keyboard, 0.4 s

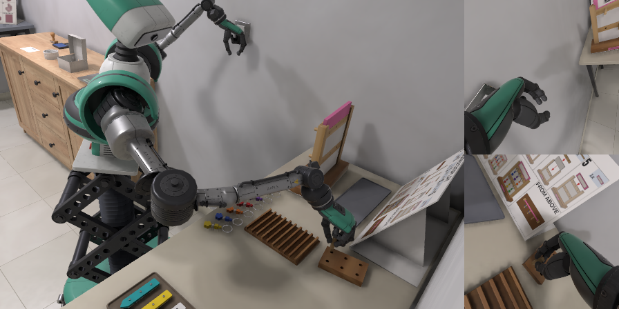R 319 675 694, -1 100 -1, 98 0 -20, 2, tips 15 38 124, 24 55 125, 6 55 125, -10 40 58, -21 40 53. L 35 407 1512, 7 100 -1, -99 6 -9, 21, tips 15 -29 124, 24 -65 125, 7 -65 125, -10 -40 66, -22 -39 59. Base. Camera 738, 3 52 85, 100 -6 0

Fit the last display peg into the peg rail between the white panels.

R> a33 r32 w56 k4 q3 x2 thumb 0 2 0 index 0 -1 0 ring -1 1 -1 little 0 0 -1 L> x1
